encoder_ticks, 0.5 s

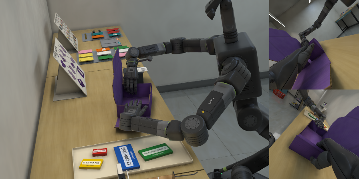R joints 86 42 -78 78 123 -67 -65, 548 -129 837, -1 20 -98, -2 98 20, 11, tips 15 38 122, 21 63 125, 4 64 125, -13 65 121, -28 65 109. L joints 59 49 -55 82 135 -65 -85, 507 151 798, 3 -56 -83, 3 83 -56, 30, tips 56 -104 74, 27 -144 96, 4 -153 102, -18 -145 97, -40 -123 85. Torso joints 183. Base. Camera 258 1755 1643, 14 -91 -38, -99 -12 -8
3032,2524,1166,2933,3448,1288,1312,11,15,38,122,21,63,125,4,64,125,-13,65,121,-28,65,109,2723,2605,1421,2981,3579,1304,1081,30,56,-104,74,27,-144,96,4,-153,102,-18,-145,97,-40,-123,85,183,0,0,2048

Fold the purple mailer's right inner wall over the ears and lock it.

3093,2496,1102,2947,3376,1279,1385,15,15,36,122,21,65,125,4,66,125,-13,67,121,-28,67,109,2726,2604,1403,2980,3552,1310,1094,15,56,-104,74,27,-129,111,4,-153,102,-18,-145,97,-40,-118,91,182,0,0,2048
